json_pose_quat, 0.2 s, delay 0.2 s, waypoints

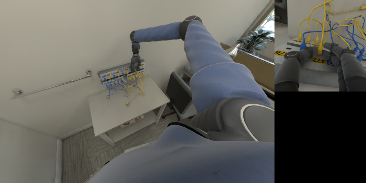R 912 -417 248, 3 2 -100, -17 99 1, 16, tips 0 -20 175, 15 19 178, -15 19 178. Base. Head -27 51. Camera 128 -42 923, 56 -28 -78, -45 -89 0
{"arm": {"position": [0.912, -0.417, 0.248], "rotation": [0.014, -0.085, 0.996, 0.007], "gripper": 0.016, "thumb": [0.000, -0.020, 0.175], "index": [0.015, 0.019, 0.178], "middle": [-0.015, 0.019, 0.178]}, "base": [0.000, 0.000, 0.000], "head": [-0.470, 0.889]}

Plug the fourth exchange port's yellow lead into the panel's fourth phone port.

{"arm": {"position": [0.894, -0.420, 0.242], "rotation": [0.068, -0.201, 0.977, -0.019], "thumb": [0.000, -0.020, 0.176], "index": [0.015, 0.018, 0.178]}, "base": [0.000, 0.000, 0.001], "head": [-0.456, 0.888]}
